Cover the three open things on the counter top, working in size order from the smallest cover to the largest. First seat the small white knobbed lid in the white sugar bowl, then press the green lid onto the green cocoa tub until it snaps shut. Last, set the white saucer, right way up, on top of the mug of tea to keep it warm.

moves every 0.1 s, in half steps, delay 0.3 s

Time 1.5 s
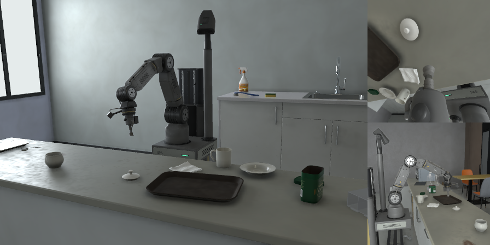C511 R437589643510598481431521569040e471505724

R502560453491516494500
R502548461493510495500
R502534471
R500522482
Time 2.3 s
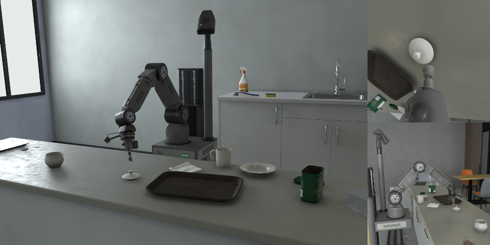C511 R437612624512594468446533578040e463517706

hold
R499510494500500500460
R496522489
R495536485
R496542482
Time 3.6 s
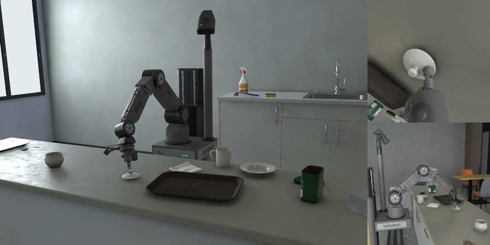C511 R437624619512594468446533577000e459525699

R498464500
R485440507500502500500
R468424515500506500500
R445426528500512500500
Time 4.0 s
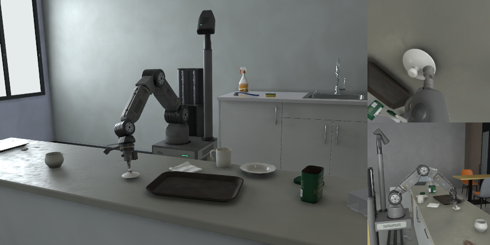C511 R437622619512594468446533577000e460525699

R424440538500520500500
R409458546500524500500
R406472546500524500500
R402480547500524500500
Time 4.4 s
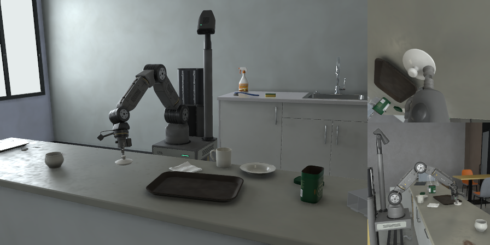C511 R428607624509594467452533581000e461519705

R400484550500526500500
R400486550500526500500
R402488547500526500500
R402488547498524500500
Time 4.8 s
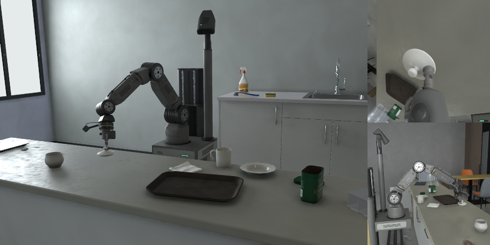C511 R406601634503594466468533589000e457517711

R402486549498524502500
R402486549500526502500
R402486547500526500500
R400488548500524500500
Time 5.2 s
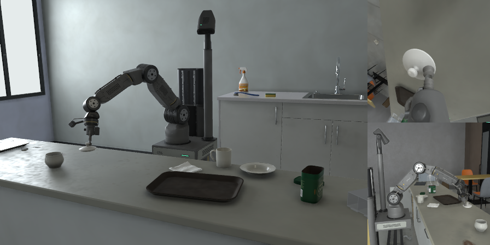C511 R385598645497594466485534593000e450519713

R400488550500524500500
R406490546498524500500
R411494545498522502500
R424502538500514502500
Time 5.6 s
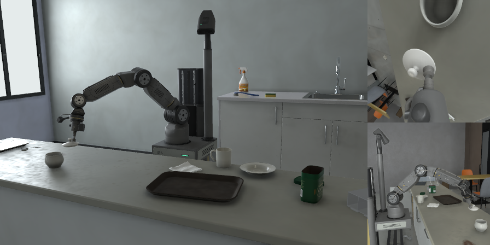C511 R363595655491594468503533594000e441524714

R441508529500508500500
R461514518
R482514510
R495510503
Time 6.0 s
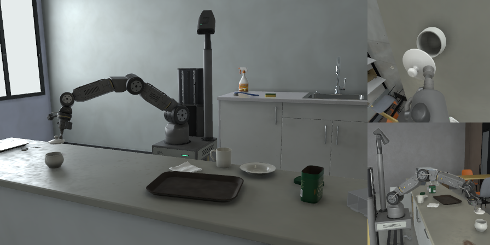C511 R345594665486594469516533593000e431532716

R498502500
hold
hold
hold
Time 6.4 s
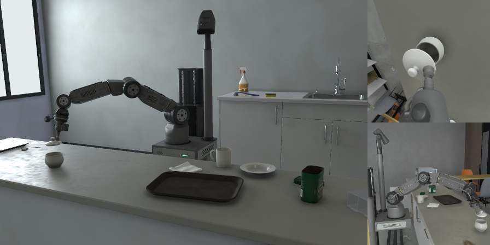C511 R341597667486594469517533593000e427537716

R500512498
R498528498502500502500
R498542498504500501500
R500546500504500499500
R500536500
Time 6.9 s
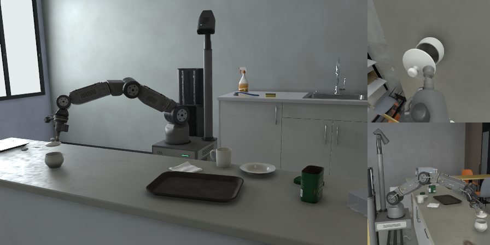C511 R340599666486594469517533593000e427537716

R500524500
R500516500
R500512500
R500512500
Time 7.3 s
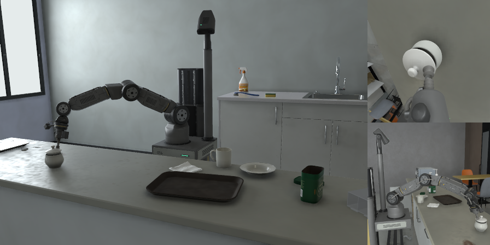C511 R340607666486595471517531594000e425541715

R500510500
R500506500
hold
hold
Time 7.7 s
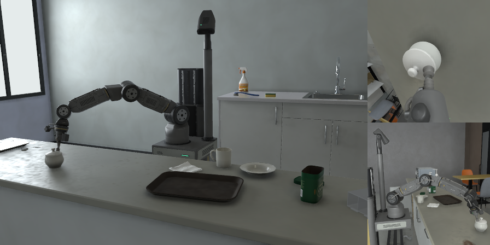C511 R340610666486595471517531594000e425542715

R500504498500500500530
hold
hold
R500504500
hold
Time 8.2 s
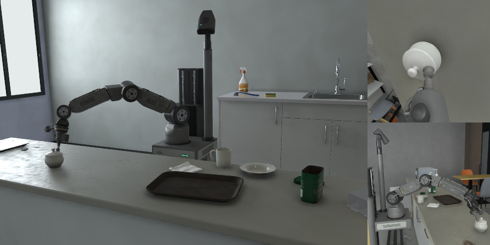C511 R340610666486595471517531594000e425542714

hold
R500492502
R504478507
R513456514
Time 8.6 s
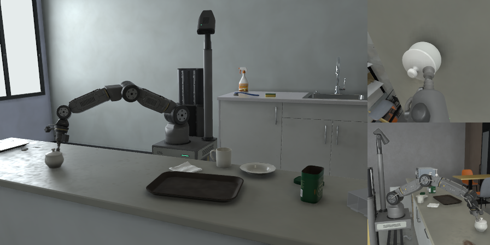C511 R340610666486595471517531594040e425542714

R526434517
R550428516502494500500
R576440513504486501500
R595460505506480501500
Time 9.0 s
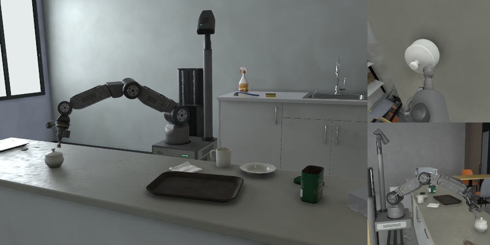C511 R342603668486595471517531594040e427538716

R605478494508474500500
R608494490510470500500
R610502487508470500500
R610506487508470500500
